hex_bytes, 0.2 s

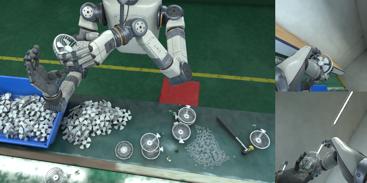R -278 465 395, 73 -68 9, -69 -72 9, 96, tips 15 -12 123, 21 106 124, 4 106 125, -13 107 122, -28 104 102. L -223 420 401, -100 5 -2, -1 20 98, 76, tips 15 -3 124, 22 -95 125, 4 -94 125, -13 -89 122, -28 -90 109. Camera 1006, -4 86 51, 100 5 0

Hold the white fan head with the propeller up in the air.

8008008008008008000008008008008008008008008008008008008008008008008008008008008008005D6800800800800800800800800800800800800800800800
